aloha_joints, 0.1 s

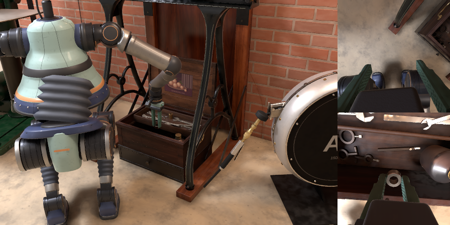R joints -23 60 -19 95 53 -56 60, 217 -428 281, -4 2 -100, -70 -71 1, 27. L joints 80 5 -87 99 -100 94 -87, 345 -46 571, 0 0 -100, 0 -100 0, 80. Torso joints 8. Camera -1389 -218 1182, 88 -15 -46, -19 -98 -4
[1.394, 0.093, -1.515, 1.729, -1.738, 1.636, -1.515, 1.00, -0.403, 1.048, -0.331, 1.659, 0.927, -0.973, 1.055, 0.34, 0.008]

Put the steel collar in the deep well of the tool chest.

[1.395, 0.093, -1.515, 1.729, -1.738, 1.637, -1.515, 1.00, -0.338, 0.946, -0.388, 1.529, 0.878, -0.936, 0.998, 0.00, 0.008]
